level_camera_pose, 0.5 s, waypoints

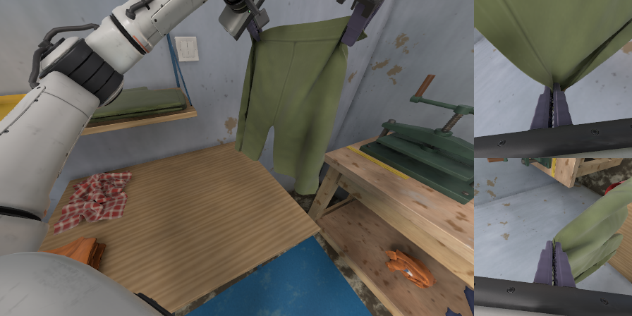R 219 -5 379, 29 57 76, -65 71 -28, 3. L 65 -9 629, 33 38 86, -65 76 -8, 4. Base. Head 26 37. Camera 1383, 0 61 80, 100 0 0
R555499345529557576435571472003 L516498407533538586435576492004 B500500500 E500500

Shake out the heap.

R555499345529557577435571472003 L516498407533538587435576492005
